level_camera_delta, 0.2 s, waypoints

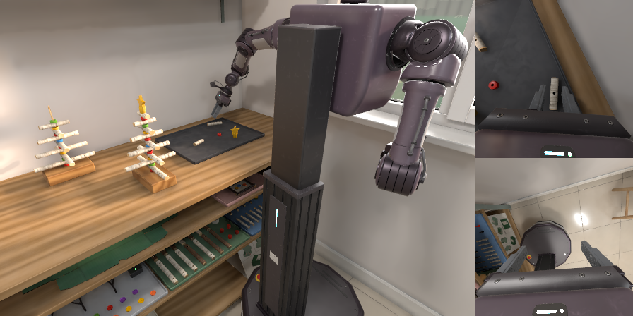R 579 583 939, 0 100 0, 55 0 -84, 110. L -133 545 1545, -49 86 -14, -27 0 96, 31. Base. Camera 611, -1 47 88, 100 1 0

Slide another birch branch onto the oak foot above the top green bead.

R497499499500500500500 L497501499500500500500 B499500502
